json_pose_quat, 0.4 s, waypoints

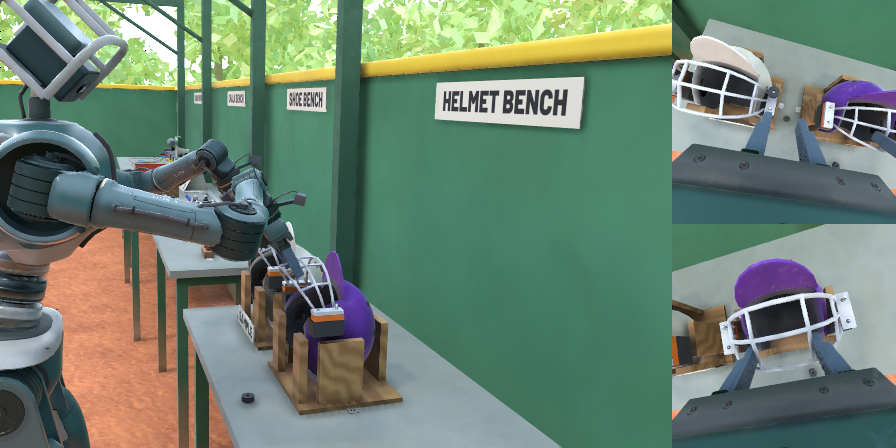R 529 19 284, 48 1 -88, 1 -100 -1, 73. L 506 257 342, 58 1 -81, 2 -100 0, 34. Base. Camera 148 -1361 640, 32 93 -18, 95 -32 3
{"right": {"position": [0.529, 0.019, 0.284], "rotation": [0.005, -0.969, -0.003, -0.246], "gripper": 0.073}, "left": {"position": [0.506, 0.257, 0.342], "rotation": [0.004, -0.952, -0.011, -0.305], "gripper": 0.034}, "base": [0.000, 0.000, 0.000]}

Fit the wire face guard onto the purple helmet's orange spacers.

{"right": {"position": [0.529, 0.018, 0.283], "rotation": [0.001, -0.969, -0.004, -0.246], "gripper": 0.086}, "left": {"rotation": [0.008, -0.952, -0.010, -0.306], "gripper": 0.044}}
